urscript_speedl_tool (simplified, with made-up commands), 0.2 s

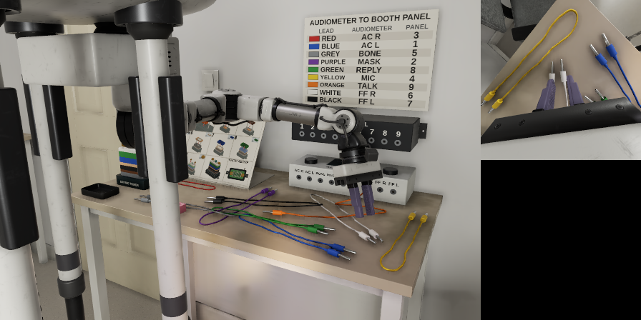R 298 370 894, 15 94 -32, -91 1 -42, 23. Base. Camera 438, 0 26 97, 100 1 0

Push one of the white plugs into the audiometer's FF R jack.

speedl(in_tool([0.012, 0.011, 0.016, -0.08, -0.01, 0.23]), a=5)
rq_move(201)
set_base([0.000, 0.000, 0.00])
